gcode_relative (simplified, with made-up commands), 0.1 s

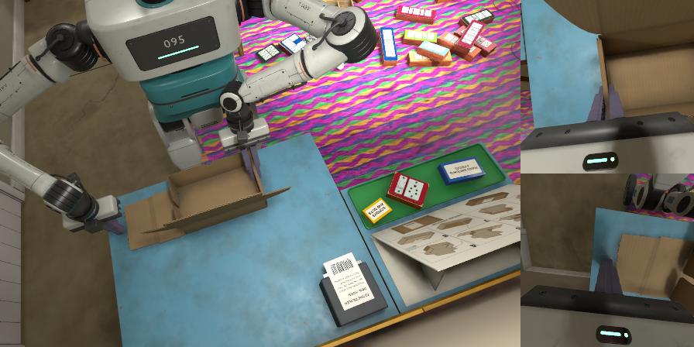R 386 -334 12, -1 1 -100, 0 100 1, 0. L 362 92 37, 37 -1 -93, 0 -100 1, 9. Base. Camera 811 48 917, -45 6 -89, 30 95 -9

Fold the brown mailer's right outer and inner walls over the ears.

T1 G91 G1 X-0.3 Y4.1 Z-0.2 A0.0 B0.0 C0.0 S3.9
T2 G91 G1 X0.0 Y0.0 Z0.0 A0.0 B0.0 C0.0 S6.8
